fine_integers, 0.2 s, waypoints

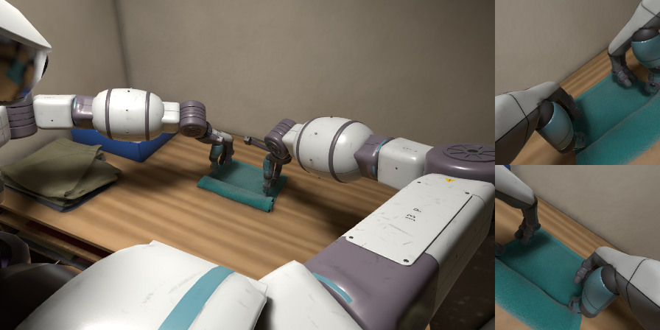R 789 -87 48, -16 5 -99, 99 5 -16, 31, tips 21 33 153, 30 84 154, 6 84 154. L 794 97 63, 0 -3 -100, -99 15 0, 32, tips 21 -32 153, 30 -84 155, 6 -84 154. Base. Camera 18 -248 683, 77 24 -58, 36 -93 9
78886,-8660,4760,-20624,-21626,1141,3072,2109,3262,15342,3001,8390,15440,563,8358,15439,79368,9684,6256,20283,-23674,349,3159,2120,-3205,15304,3007,-8400,15471,594,-8409,15413,0,0,0

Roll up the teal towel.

78579,-8553,5839,-20946,-22391,231,3059,2107,3278,15340,2992,8307,15422,565,8364,15435,77319,9685,6460,20488,-23938,1138,3186,2128,-3177,15307,3004,-8405,15469,598,-8405,15427,4,-4,-2
